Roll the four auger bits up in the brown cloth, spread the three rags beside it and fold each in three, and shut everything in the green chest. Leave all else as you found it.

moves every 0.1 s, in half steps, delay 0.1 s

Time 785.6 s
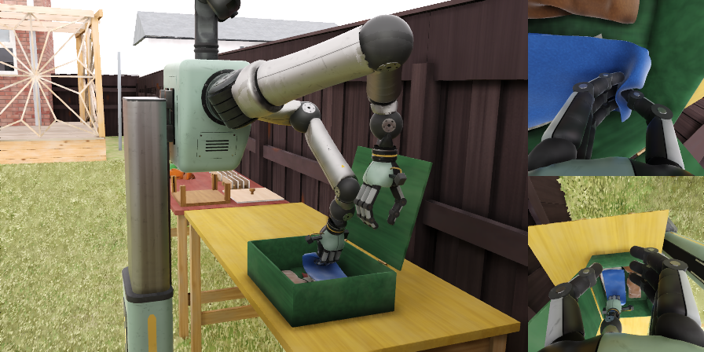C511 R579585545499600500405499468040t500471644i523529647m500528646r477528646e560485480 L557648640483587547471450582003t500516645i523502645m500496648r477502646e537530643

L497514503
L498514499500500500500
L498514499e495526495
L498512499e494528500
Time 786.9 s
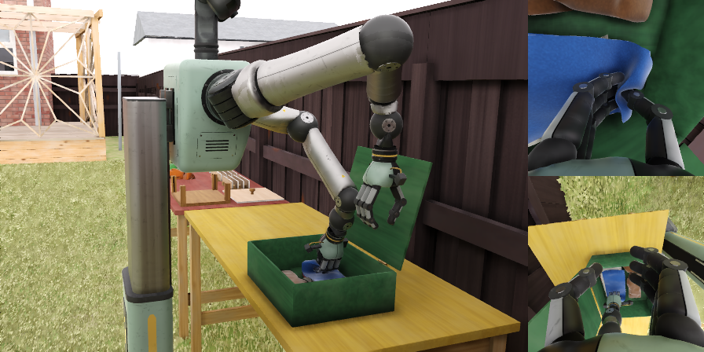C511 R579585545499600500405499468040t500471644i523529647m500528646r477528646e560485480 L557653641484587546471451582003t500516645i523502645m500496648r477502645e536535645

L491498513484500496500t500517500i500473501m500476499r500473501e495490559
L492498510480500493500t500518500i500471500m500479499r500470500e488496573
L494498510477500492500t500514500m500484499r500478500e479500586
L494500510475500490500t500507500i500486500m500488500r500486500e473504588
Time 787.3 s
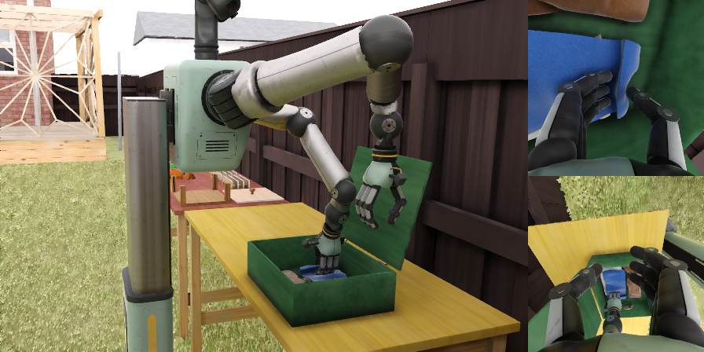C511 R579585545499600500405499468040t500471644i523529647m500528646r477528646e560485480 L556653643487593535469463588036t500530645i523477647m500476647r477476647e533533661

L492502510475500492500i500493500m500492500e465508588
L492500510475500492500r500494500e460510583
L492502510477500492500
L492502510479498491500
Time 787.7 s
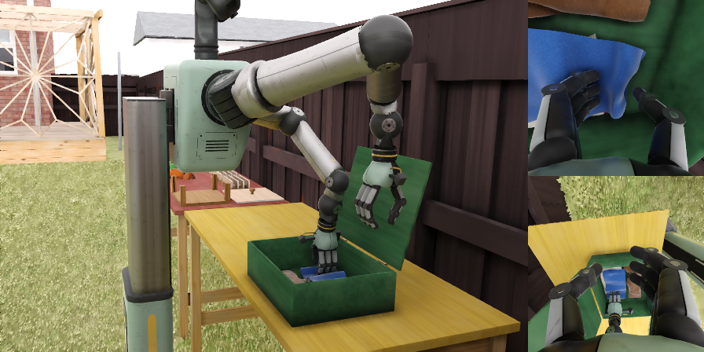C511 R579585545499600500405499468040t500471644i523529647m500528646r477528646e560485480 L555654645493598518468481593049t500534645i523468646m500468647r477467647e525534679

L494502510481500492500r500499500
L494500510486500495500r500501500
L496498507491500498500
L496498507496500499500
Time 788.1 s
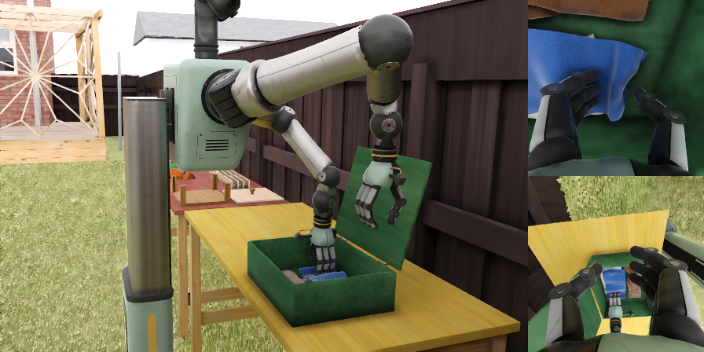C511 R579585545499600500405499468040t500471644i523529647m500528646r477528646e560485480 L555654647498600507467493594050t500534645i523467646m500467647r477466647e520534687

L495500505
L496500507
L496498507
L495498505
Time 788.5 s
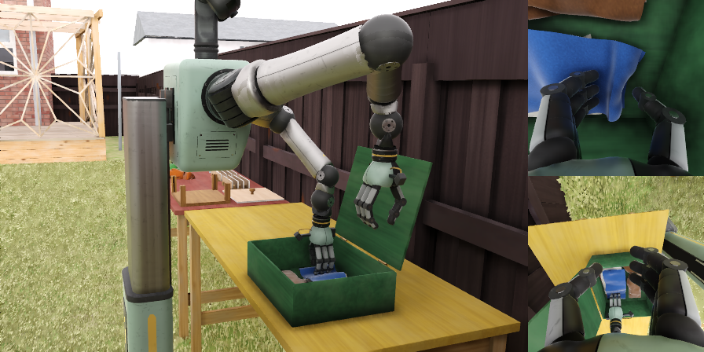C511 R579585545499600500405499468040t500471644i523529647m500528646r477528646e560485480 L554654648498600505467494594050t500534645i523467646m500467647r477467647e519534688

L495498503
hold
hold
L497496503
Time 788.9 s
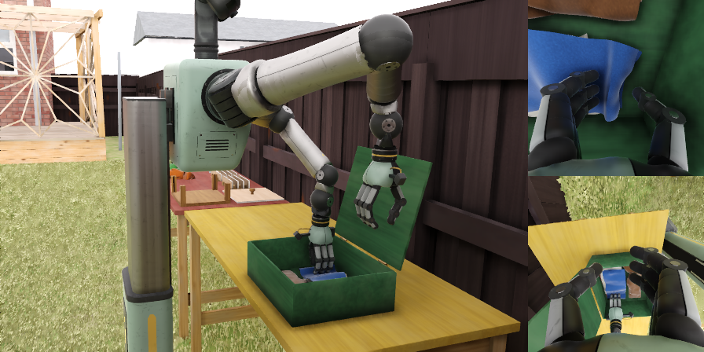C511 R579585545499600500405499468040t500471644i523529647m500528646r477528646e560485480 L554654649498600505467494594050t500534645i523467646m500467647r477467647e519534689

L497490503
L497482503
L497478503
L500470500
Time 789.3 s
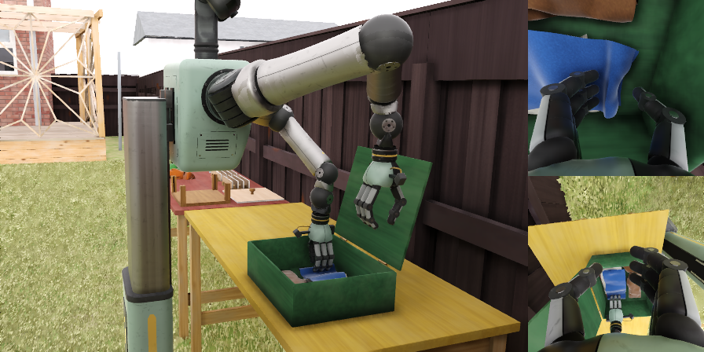C511 R579585545499600500405499468040t500471644i523529647m500528646r477528646e560485480 L554651649498600505467494594050t500534645i523467646m500467647r477467647e519532690

L501464496
L501458489
L502456485
L506454482
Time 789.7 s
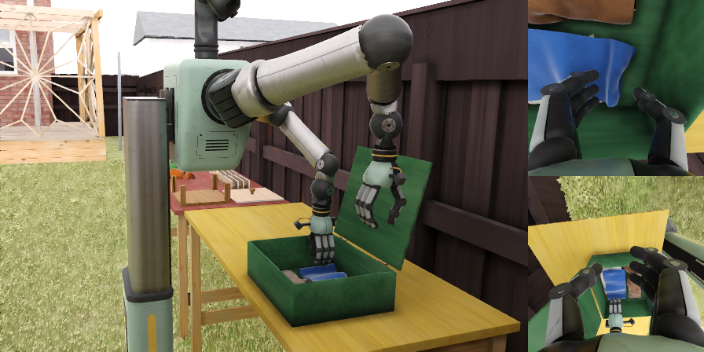C511 R579585545499600500405499468040t500471644i523529647m500528646r477528646e560485480 L555642647498600505467494594050t500534645i523467646m500467647r477467647e519527691

L505458480
L505464480e512476491
L504472482
L501482489
